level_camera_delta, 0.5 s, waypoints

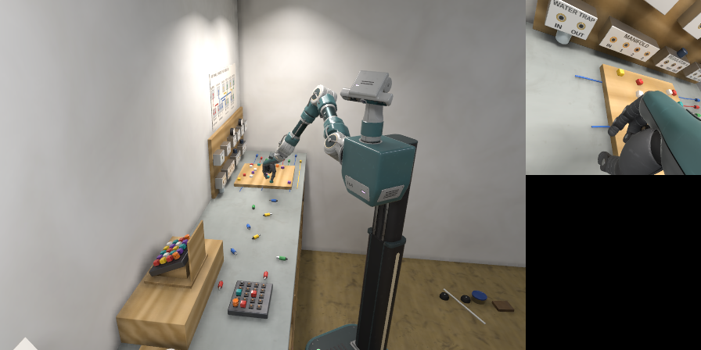R 32 767 1799, 0 100 -1, -75 0 66, 12, tips 15 28 124, 16 66 126, 6 43 74, -10 40 66, -21 39 59. Base. Camera 866, 0 39 92, 100 0 0

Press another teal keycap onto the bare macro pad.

R517528606501530499499t500500500i500500500m500500500r500500500l500500499 B500500500
